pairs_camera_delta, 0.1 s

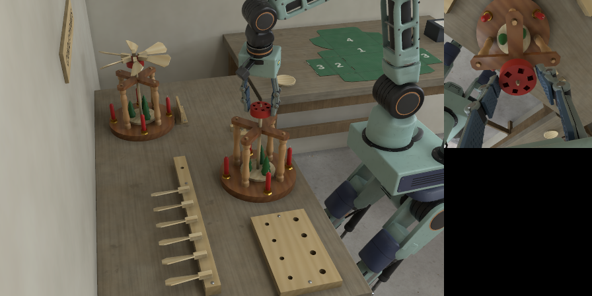R 104 -115 1287, 7 68 73, -95 -18 26, 62. Base. Camera 900, -1 -82 -58

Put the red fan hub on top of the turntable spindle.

position x=+0 y=+0 z=+0 grip=+12 | base forward=+0 left=+0 turn_left=+0.0
